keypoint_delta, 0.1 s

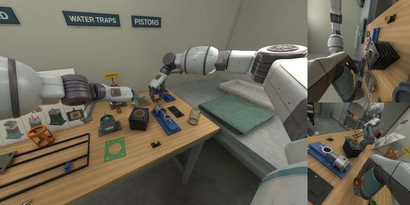R 22 364 601, 1 100 -1, -85 0 -53, 14, tips 21 33 153, 24 82 155, 9 54 85. L -142 295 479, -2 64 77, -98 15 -15, 12, tips 24 -36 133, 26 -81 135, 9 -54 93. Base. Camera 416, 0 55 84, 100 0 0

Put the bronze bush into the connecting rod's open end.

R505464480491500485513500501t501511497i501489497m500500497 L500500500496500499504499500t500500500i500500500m500500500 B500500500
